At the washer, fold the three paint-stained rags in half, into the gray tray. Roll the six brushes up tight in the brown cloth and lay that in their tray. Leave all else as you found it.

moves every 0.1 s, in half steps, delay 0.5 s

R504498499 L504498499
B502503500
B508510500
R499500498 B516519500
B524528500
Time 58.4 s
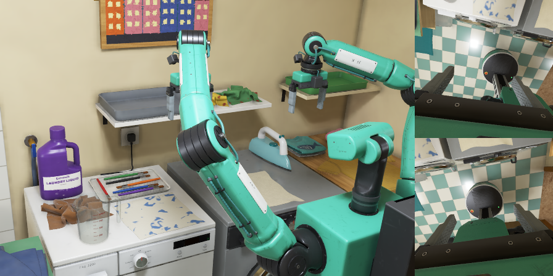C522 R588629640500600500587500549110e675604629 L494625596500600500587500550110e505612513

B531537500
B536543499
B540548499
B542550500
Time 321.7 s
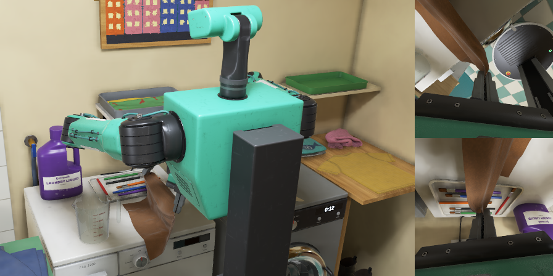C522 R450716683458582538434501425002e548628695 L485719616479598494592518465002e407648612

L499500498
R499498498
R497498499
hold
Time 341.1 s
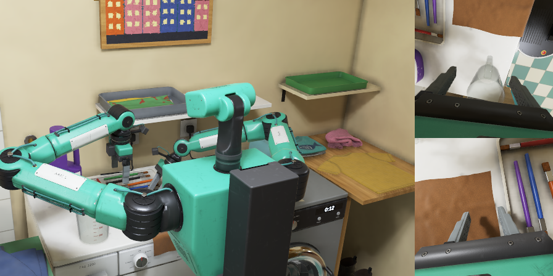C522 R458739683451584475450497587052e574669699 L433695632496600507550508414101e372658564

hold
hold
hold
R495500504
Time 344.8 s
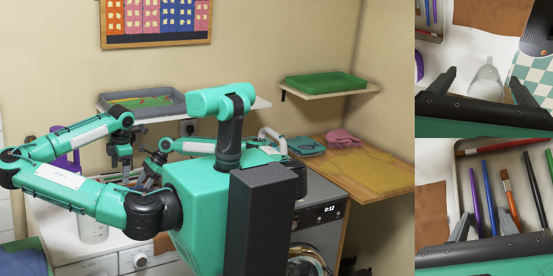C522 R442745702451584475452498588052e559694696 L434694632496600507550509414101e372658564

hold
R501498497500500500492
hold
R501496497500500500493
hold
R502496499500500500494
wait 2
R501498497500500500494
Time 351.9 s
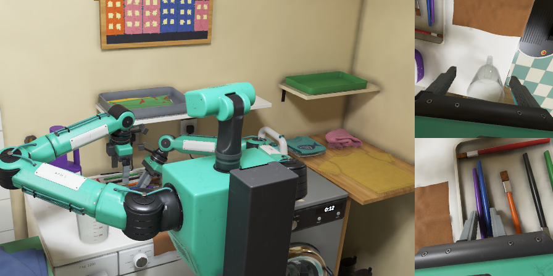C522 R442743702452584475452499588024e559693696 L433695632496600507550508414101e372658564

R549498455e545498502
R546498454500498500500e544500500
R545502450e542500499
R545502450
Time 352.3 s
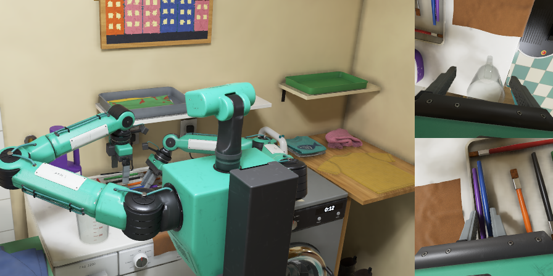C522 R448740697452584475451498587024e565692697 L433695632496600507550508414101e372658564

R544502452
R542504453
R540504454
R532506462
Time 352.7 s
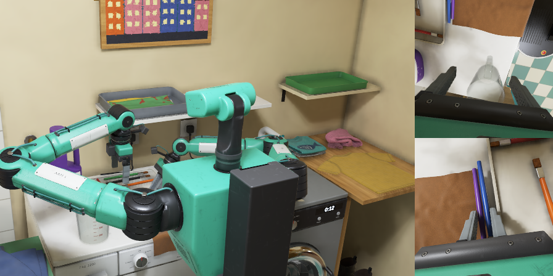C522 R457740687452584475450498587024e576691698 L434694632496600507550508414101e372658564

R522510472
R515512481
R508512487
R506508492
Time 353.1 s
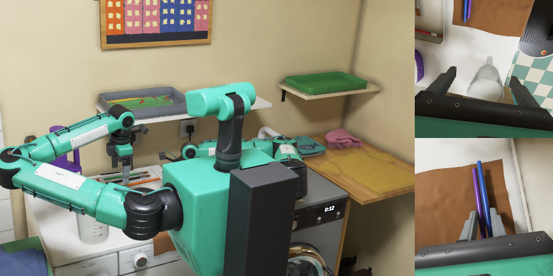C522 R466741677452584475450498587024e584691697 L434695632496600507550508414101e372658564

R503506495
hold
hold
R502498499
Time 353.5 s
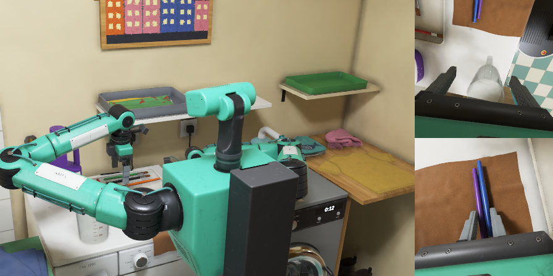C522 R471744672452584475450498587024e589693696 L434695632496600507550508414101e372658564

hold
R502498499500500500508
hold
R501498497500500500510
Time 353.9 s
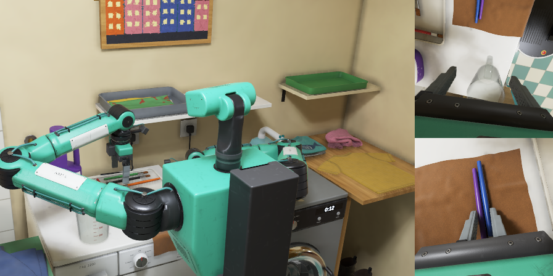C522 R471745671452584474450498587024e589694696 L434695632496600507550508414101e372658564

R501498497501500502503
R501496497e496494501
R502494499500500500504
R500488500500500500506
R501482502
R498478507500500500503
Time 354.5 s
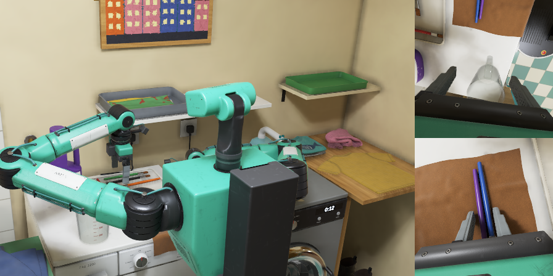C522 R471745671452584474450498587033e589694696 L434695632496600507550508414101e372658564

R487480519
R473484534500500500504
R457490550
R446494561500500500504
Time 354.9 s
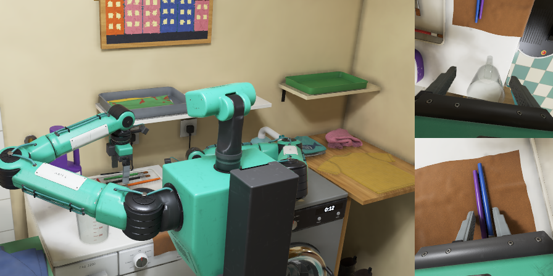C522 R471744671452584474450498587033e590692696 L434695632496600507550508414101e372658564

R442498567e442500504
R440498570500500500504e435500502
R440496570e430502499
R442496567501502502503e432502497
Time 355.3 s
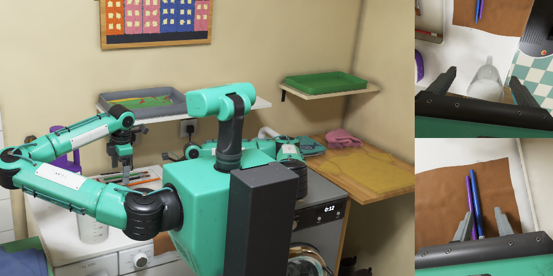C522 R467740677452584474450498587040e587691697 L434694632496600507550509414101e372658564

R444498566
R447498565503502501503
R449500565
R451500564504502501500
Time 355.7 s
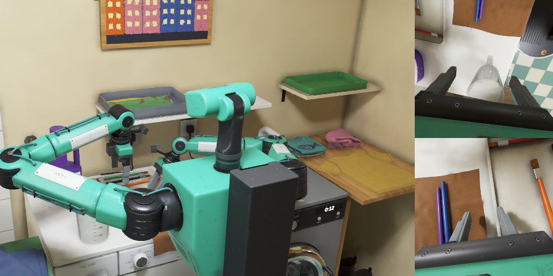C522 R454740692452584473450499586048e575691698 L433695632496600507550509414101e372658564

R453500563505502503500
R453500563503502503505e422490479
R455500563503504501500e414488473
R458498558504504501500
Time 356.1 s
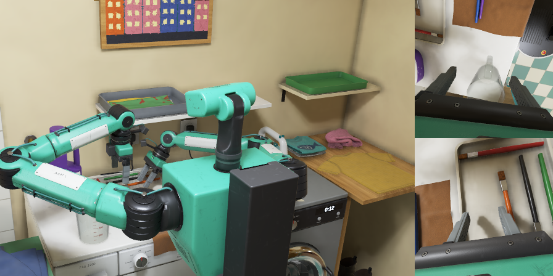C522 R442740706452584474450498587054e561692697 L433695632496600507550509414101e372658564

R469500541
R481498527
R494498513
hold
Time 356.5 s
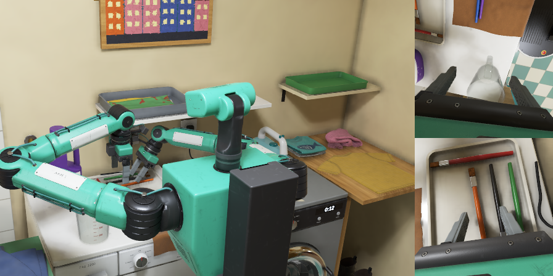C522 R432740720450583476451497587059e545691693 L433695632496600507550509414101e372658564

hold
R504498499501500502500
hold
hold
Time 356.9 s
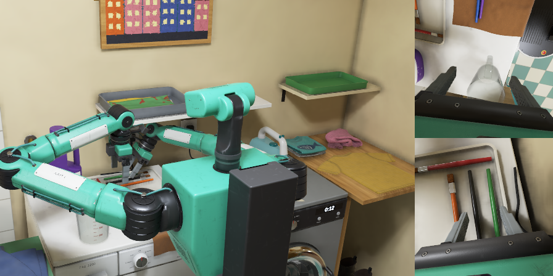C522 R425741728450584477452495588059e530689687 L433695632496600507550509414101e372658564

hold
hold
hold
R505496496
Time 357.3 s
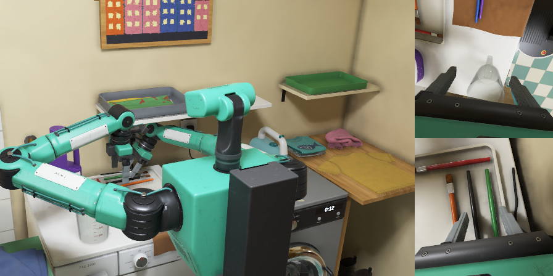C522 R425741729450583478452495588059e529689687 L433695632496600507550509414101e372658564

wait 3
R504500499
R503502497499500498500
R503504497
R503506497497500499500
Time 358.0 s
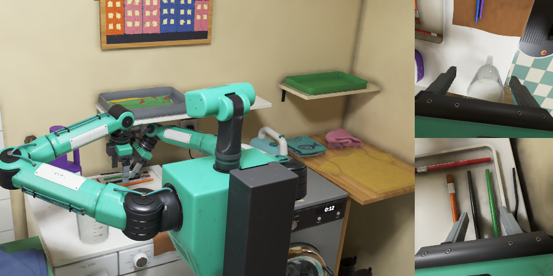C522 R425740728450583478452495588059e530689687 L433695632496600507550508414101e372658564

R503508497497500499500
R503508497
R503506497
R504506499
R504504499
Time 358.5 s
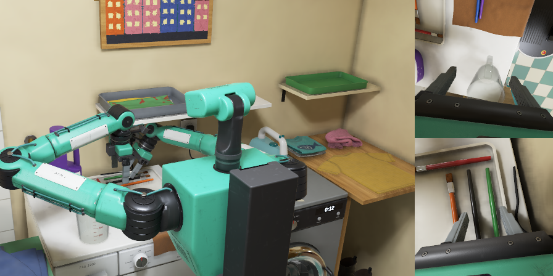C522 R426741728450584477452495588059e529689687 L433695632496600507550508414101e372658564

R503506497
R503504497
R503502497
R504500499
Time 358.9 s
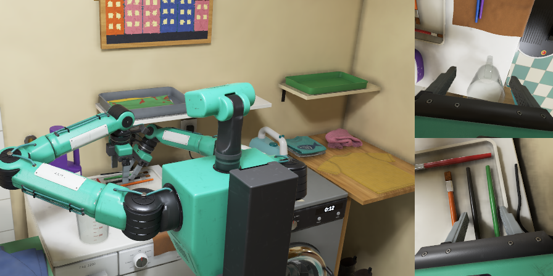C522 R426743728451584476452497588059e528690686 L433695632496600507550508414101e372658564

hold
hold
R505500496500500500486
hold
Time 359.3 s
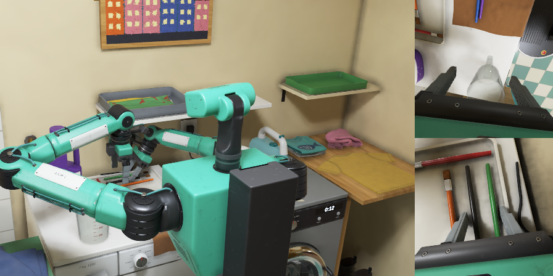C522 R426745728451584476452497588059e528691686 L433695632496600507550508414101e372658564

hold
hold
R503498497500500500487
hold
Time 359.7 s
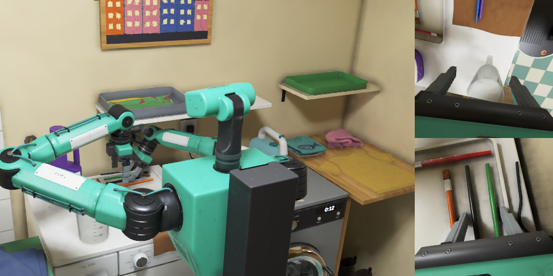C522 R426745728451584476452497588059e527691686 L433695632496600507550509414101e372658564

hold
hold
R505498496500500500489
hold
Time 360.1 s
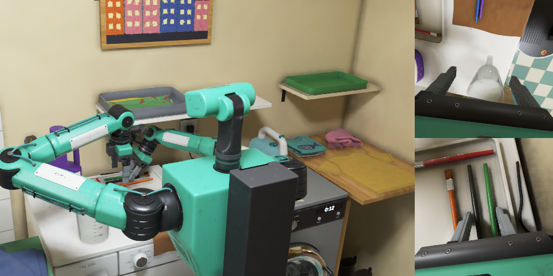C522 R426745728451584476452497588045e528691686 L433695632496600507550508414101e372658564

hold
hold
hold
R503498497500500500507
hold
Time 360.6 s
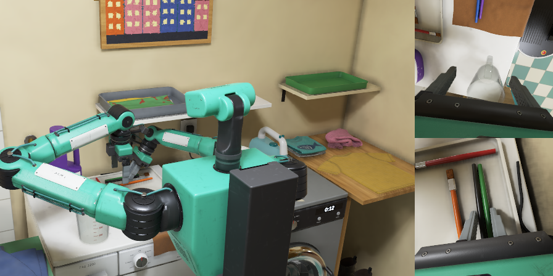C522 R426745728451584476452497588024e528691686 L433695632496600507550508414101e372658564

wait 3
R503494497
R505490496
R505482496
R506478494
R512476486
R519480475
R530486463e558502523
R538492450e569502526
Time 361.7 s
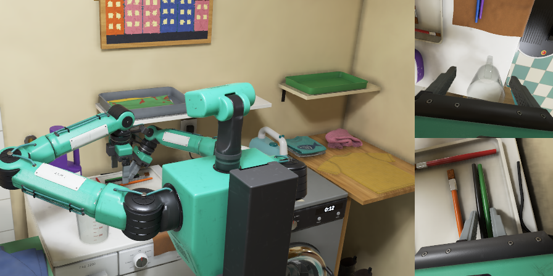C522 R426745728451584476452498588024e528691686 L433695632496600507550508414101e372658564

R545494444e572506523
R546496441498498501500e567506518
R546498441
R546498441
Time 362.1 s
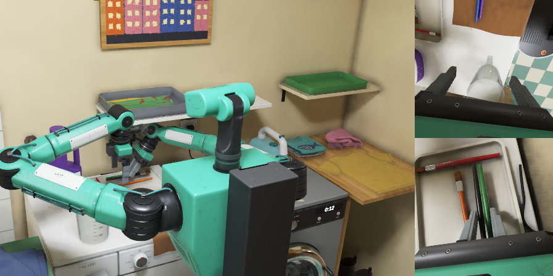C522 R428741725452584476452497588024e534691689 L433695632496600507550508414101e372658564

R544498442500498500500
R544498442
R544496442497498499500e548496506
R546496441497498499500
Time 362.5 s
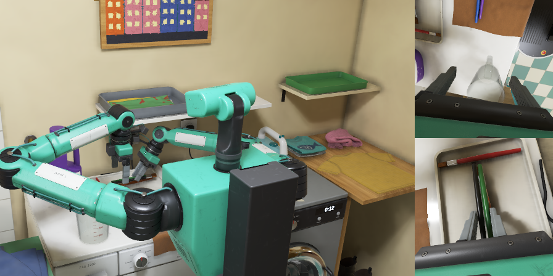C522 R436740714451584476452497588024e551691695 L433695632496600507550508414101e372658564

R546498441
R547500443
R545500445
R545498445e540496500
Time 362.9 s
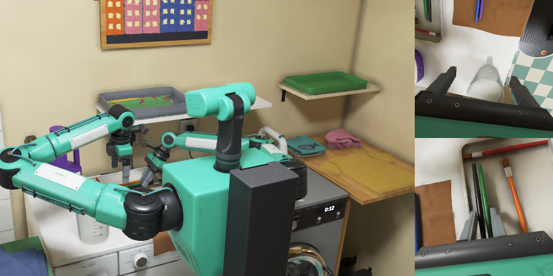C522 R445740702451584476452497587024e564692697 L433695632496600507550508414101e372658564

R547500443e542494499
R547500443
R545500444
R544500446
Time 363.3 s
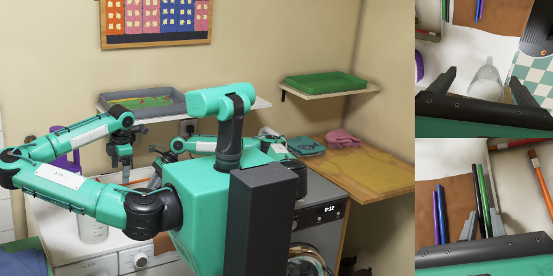C522 R455740690452584475451498587024e574691698 L434695632496600507550508414101e372658564

R539502452
R533504460
R522508472
R513510481
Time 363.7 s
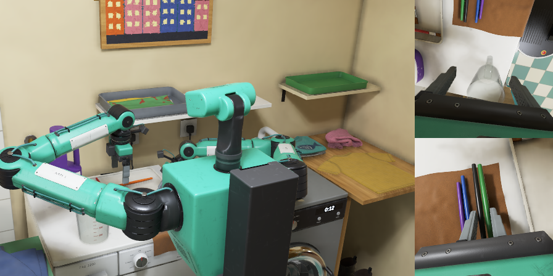C522 R464740678452584475451498587024e584690697 L434695632496600507550508414101e372658564

R506508487
R504504492
hold
hold
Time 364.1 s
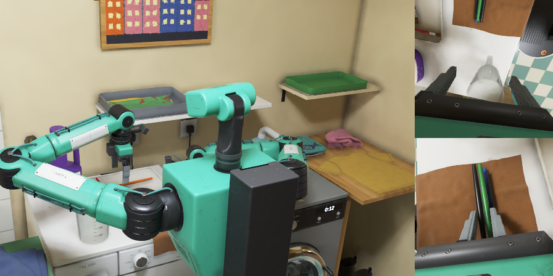C522 R472741668452584475451498587024e591691696 L434695632496600507550508414101e372658564

R502498499
hold
hold
hold
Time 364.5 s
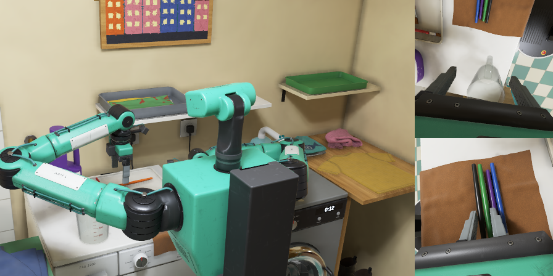C522 R474743665452584475451498587024e592692696 L434695632496600507550508414101e372658564

R499498498
R497500499
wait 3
R503496497
R503496497500498500500
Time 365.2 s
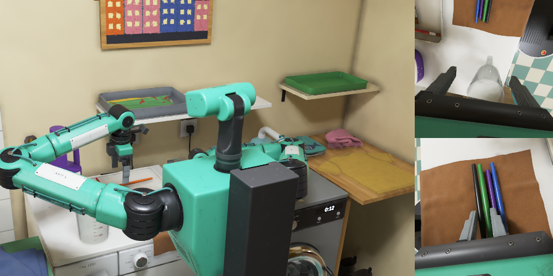C522 R474743665452584475451498587024e592692696 L434695632496600507550508414101e372658564

R504496499
R504498499
hold
hold
R501498497
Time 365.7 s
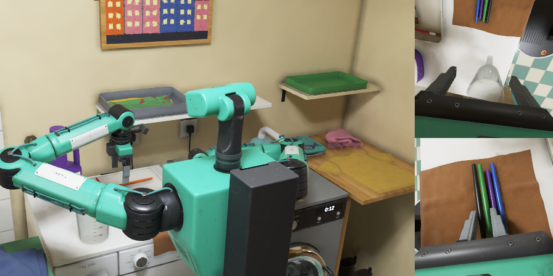C522 R474743665452584475451498587024e592692696 L434695632496600507550508414101e372658564

hold
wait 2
R501498497500500500510
hold
R501498497500500500505
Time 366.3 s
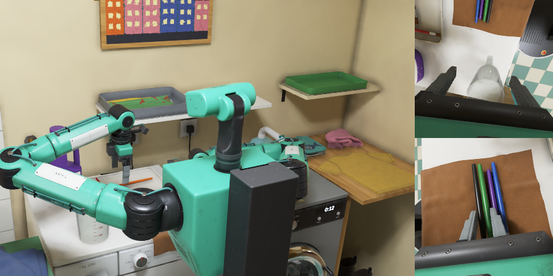C522 R475743665452584474450498587024e592692696 L434695632496600507550508414101e372658564

hold
R500496500
R500490500
R499486503e497488503
R496484508
R489482518
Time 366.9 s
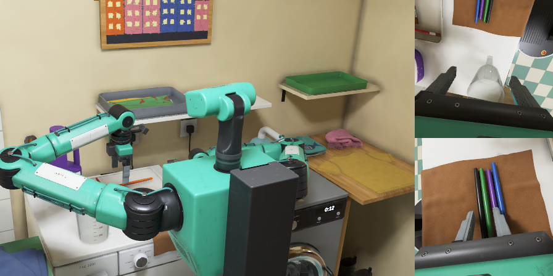C522 R475743665452584474450498587031e592692696 L434695632496600507550508414101e372658564

R474488538
R461494555
R454498565
R451498570
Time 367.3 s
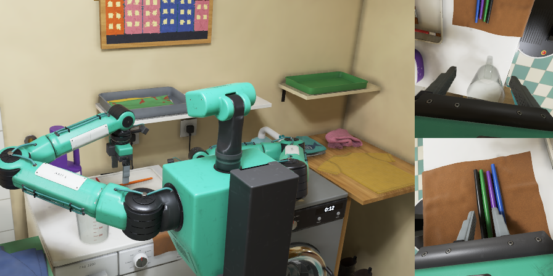C522 R474741665452584474450498587031e592691696 L434695632496600507550508414101e372658564

R452498572e451502503
R452500572e446498503
R454500572e444500501
R453500570e445504499
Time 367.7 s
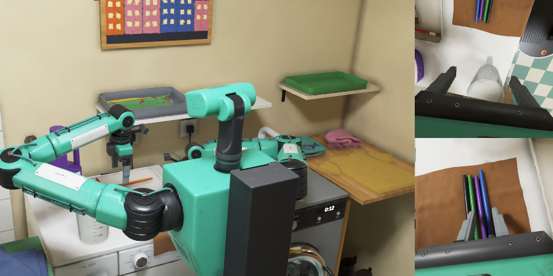C522 R469739673452584474450498587031e588690697 L434694632496600507550509414101e372658564

R456500565e442504497
R458500560503500501500e444506495
R461502557e448502494
R465504553503500501500
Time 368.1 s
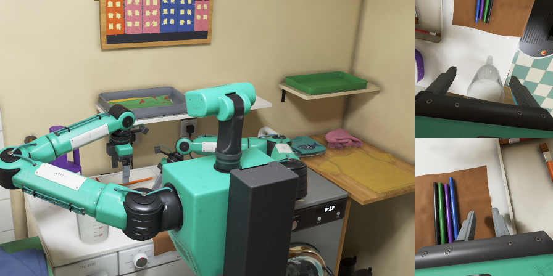C522 R459739688452584474450499587031e578690698 L434694632496600507550509414101e372658564

R467504548
R470504543501498502500
R478508530
R488512516
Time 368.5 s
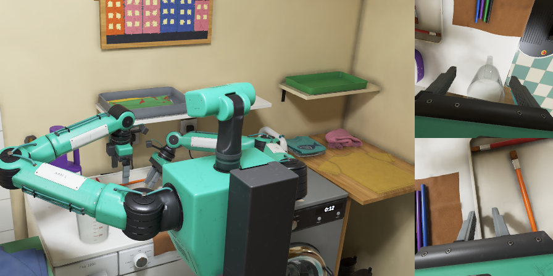C522 R449739703452584474450498586031e566691697 L433695632496600507550509414101e372658564

R496514508
R499512504
R501512504
R501514504
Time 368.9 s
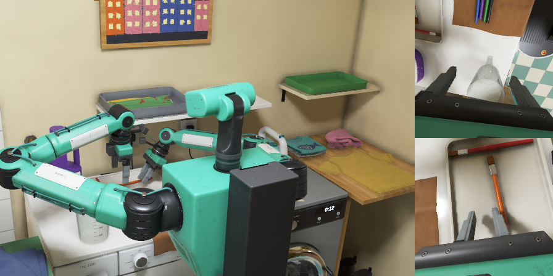C522 R441741714452584474449498586031e555692696 L433695632496600507550509414101e372658564

hold
R502514499
hold
hold
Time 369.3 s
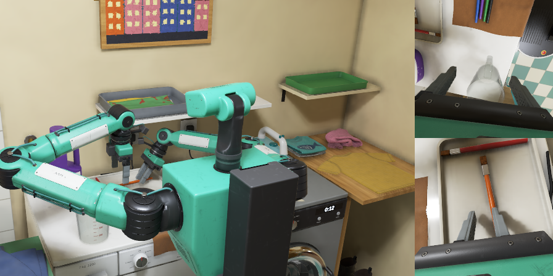C522 R439743716452583474448497586030e552693695 L434694632496600507550509414101e372658564

R504512499
R502510499
R500506500
R497502499
R487502498499498496500
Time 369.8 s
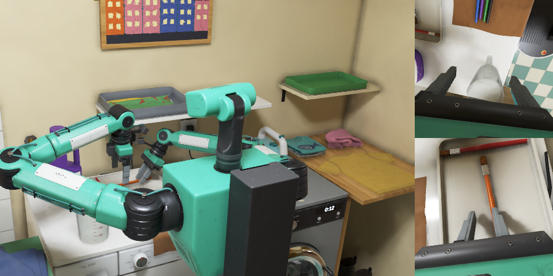C522 R439743717451583474448496586030e551693694 L434695632496600507550509414101e372658564

R478502497
R473502496499498498500
R474502498499498498500
R479502499499498498500
R485502499499498498500
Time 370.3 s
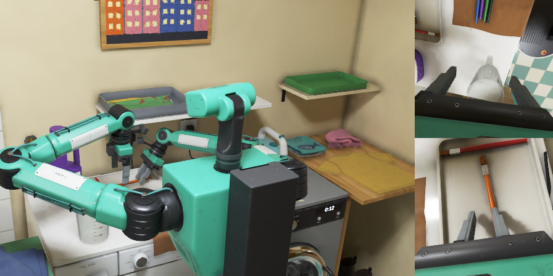C522 R438743717452583474448497586030e551693694 L434695632496600507550508414101e372658564

R493502498
hold
hold
hold
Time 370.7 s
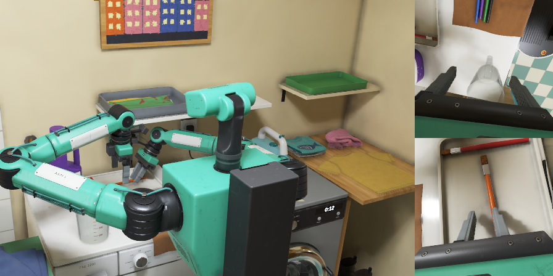C522 R433743717453584472447498585030e543692692 L434694632496600507550509414101e372658564

R501504497
R501506497
R501508497
R502498499500500500500
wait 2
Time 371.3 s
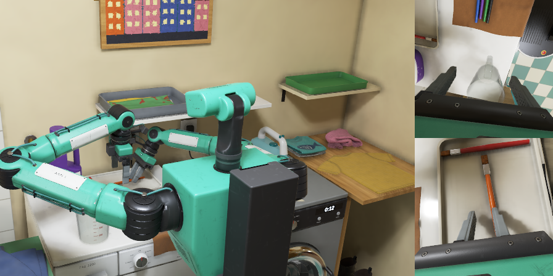C522 R431743717454584472446499584030e540692691 L434694632496600507550509414101e372658564

hold
hold
hold
hold
R503500497
